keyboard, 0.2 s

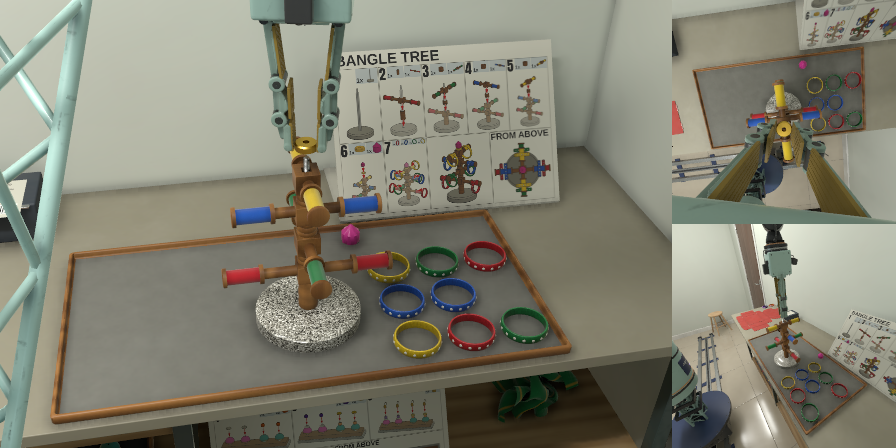R -34 511 946, 0 100 1, 100 0 -7, 30. Camera 1642, 1 57 82, 100 -1 0

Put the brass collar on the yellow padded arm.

> f5 s2 x10
